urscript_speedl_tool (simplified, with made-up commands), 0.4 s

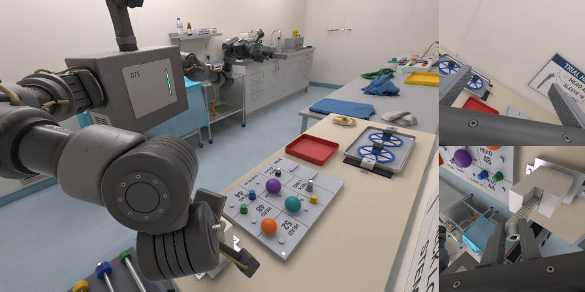R -39 344 289, 8 70 71, -36 69 -63, 20. L 255 112 964, 73 7 -68, -62 -35 -70, 110. Base. Camera 489, -4 50 86, 100 7 0

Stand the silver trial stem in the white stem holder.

right: speedl(in_tool([0.012, 0.037, 0.035, 0.00, 0.00, 0.00]), a=5)
right: rq_move(255)
left: speedl(in_tool([0.000, 0.000, 0.000, 0.00, 0.00, 0.00]), a=5)
left: rq_move(0)
set_base([0.000, 0.000, 0.000])
